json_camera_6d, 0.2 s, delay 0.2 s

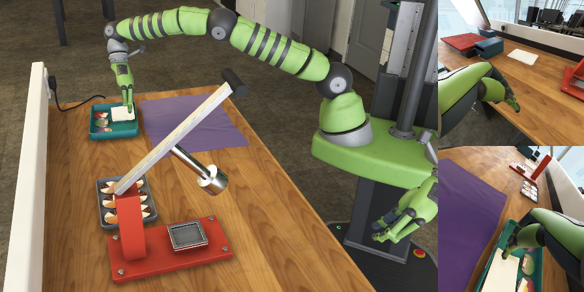R -311 -137 1549, -1 81 58, 22 57 -79, 8, tips 16 24 147, 15 61 144, 6 34 82. L 324 168 906, -53 58 62, 39 -48 79, 6, tips 17 -26 146, 15 -61 144, 6 -34 83. Camera 1634, 0 -85 -52
{"right": {"position": [-0.311, -0.137, 1.549], "rotation": [0.975, -0.120, 0.186, 0.221, 0.567, -0.794], "gripper": 0.008, "thumb": [0.016, 0.024, 0.147], "index": [0.015, 0.061, 0.144], "middle": [0.006, 0.034, 0.082]}, "left": {"position": [0.324, 0.168, 0.906], "rotation": [-0.754, -0.656, -0.028, 0.388, -0.480, 0.787], "gripper": 0.006, "thumb": [0.017, -0.026, 0.146], "index": [0.015, -0.061, 0.144], "middle": [0.006, -0.034, 0.083]}}

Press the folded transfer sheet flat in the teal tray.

{"right": {"position": [-0.308, -0.125, 1.581], "rotation": [0.953, -0.187, 0.239, 0.303, 0.593, -0.746], "gripper": 0.008, "thumb": [0.015, 0.021, 0.146], "index": [0.015, 0.060, 0.144], "middle": [0.006, 0.034, 0.082]}, "left": {"position": [0.324, 0.168, 0.906], "rotation": [-0.754, -0.656, -0.028, 0.388, -0.480, 0.787], "gripper": 0.006, "thumb": [0.015, -0.020, 0.145], "index": [0.015, -0.061, 0.144], "middle": [0.006, -0.034, 0.082]}}
